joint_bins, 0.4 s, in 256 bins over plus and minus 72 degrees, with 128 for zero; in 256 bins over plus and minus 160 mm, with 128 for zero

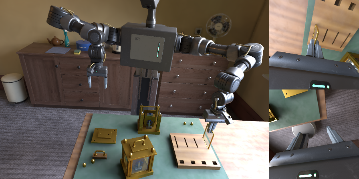R joints 118 37 -113 135 -70 11 -6, 400 -238 238, 0 0 -100, 20 -98 0, 80. L joints 106 53 -124 101 -67 5 -31, 494 422 132, 0 0 -100, 21 -98 0, 3. Torso joints 750. Base. Camera 1280 122 765, -86 -13 -50, -19 98 7

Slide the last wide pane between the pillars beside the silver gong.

128 128 128 128 128 128 128 186 139 123 136 139 117 136 166 0 129 128 128 128
